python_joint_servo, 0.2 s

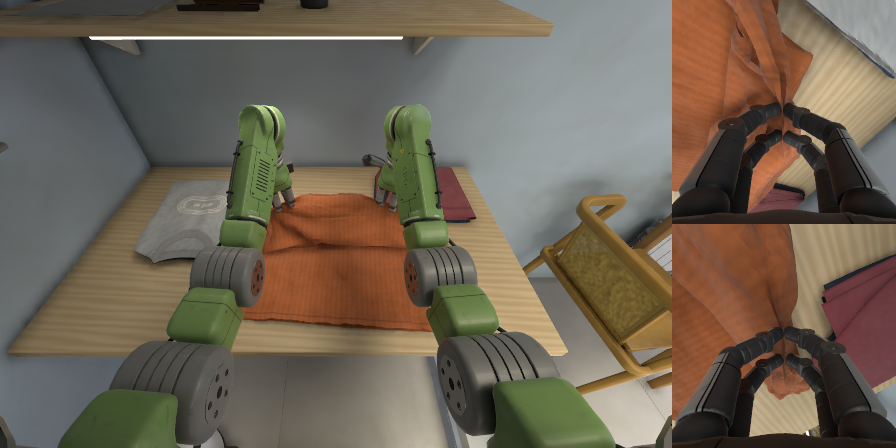R joints -5 52 15 55 122 144 155, 703 -148 111, 17 0 -99, 87 -47 15, 0, tips 18 -7 147, 18 7 148, -18 8 149, -18 -8 148. L joints -5 48 24 48 125 140 -22, 704 151 112, 18 0 -98, 87 47 16, 0, tips 18 5 147, 18 -10 148, -18 -8 148, -18 6 146. Torso joints 568. Base. Head 0 46. Camera 113 0 636, 70 0 -72, 0 -100 0
right.servo_j([-0.088, 0.902, 0.255, 0.953, 2.126, 2.514, 2.713])
right.gripper.move(0.000)
right.move_thumb(0.018, -0.007, 0.147)
right.move_index(0.018, 0.007, 0.148)
right.move_middle(-0.018, 0.008, 0.149)
right.move_ring(-0.018, -0.008, 0.148)
left.servo_j([-0.081, 0.837, 0.410, 0.838, 2.180, 2.450, -0.381])
left.gripper.move(0.000)
left.move_thumb(0.018, 0.005, 0.147)
left.move_index(0.018, -0.010, 0.148)
left.move_middle(-0.018, -0.008, 0.148)
left.move_ring(-0.018, 0.006, 0.146)
torso.move(0.568)
base.move(0.000, 0.000, 0.000)
head.move(-0.001, 0.800)

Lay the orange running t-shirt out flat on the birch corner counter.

right.servo_j([-0.088, 0.921, 0.233, 0.939, 2.145, 2.489, 2.733])
right.move_thumb(0.018, 0.029, 0.121)
right.move_index(0.018, -0.043, 0.104)
right.move_middle(-0.018, -0.044, 0.104)
right.move_ring(-0.018, 0.042, 0.104)
left.servo_j([-0.079, 0.857, 0.386, 0.826, 2.197, 2.428, -0.365])
left.move_thumb(0.018, -0.032, 0.120)
left.move_index(0.018, 0.041, 0.105)
left.move_middle(-0.018, 0.041, 0.106)
left.move_ring(-0.018, -0.041, 0.106)
base.move(0.019, 0.002, 0.000)
